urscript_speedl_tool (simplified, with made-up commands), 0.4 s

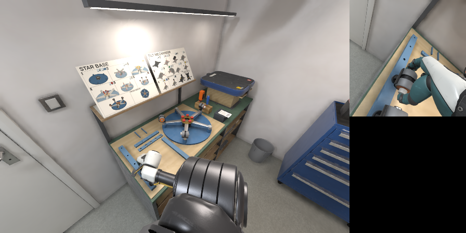R -191 730 412, 0 100 0, -71 0 70, 63, tips 15 8 124, 24 86 125, 6 86 125, -10 40 66, -22 39 59. Base. Head -65 38. Camera 813, 0 61 79, 100 0 0

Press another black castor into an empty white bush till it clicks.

speedl(in_tool([0.000, 0.000, -0.011, 0.00, 0.00, 0.00]), a=5)
rq_move(139)
set_thumb([0.013, 0.104, -0.060])
set_index([-0.004, -0.063, -0.017])
set_middle([-0.002, -0.062, -0.025])
set_ring([0.000, 0.000, -0.011])
set_little([0.001, 0.003, -0.010])
set_base([0.000, 0.000, 0.000])
set_head([0.00, 0.00])
